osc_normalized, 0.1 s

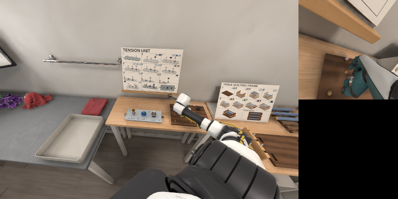R 367 -618 851, 1 0 -100, 34 -94 0, 19, tips 17 23 106, 17 71 108, 6 44 74, -10 40 66, -21 39 60. Base. Head -37 41. Camera 68 -57 1483, 59 -45 -67, -60 -80 1

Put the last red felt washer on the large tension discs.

[-0.003, 0.002, 0.003, 0.000, 0.000, 0.000, 0.59, 0.000, 0.000, 0.000, 0.000, 0.000, 0.000, 0.000, 0.000, 0.000, 0.000, 0.000, 0.000, 0.000, 0.000, 0.000, 0.013, -0.007, -0.031, 0.000, 0.000]
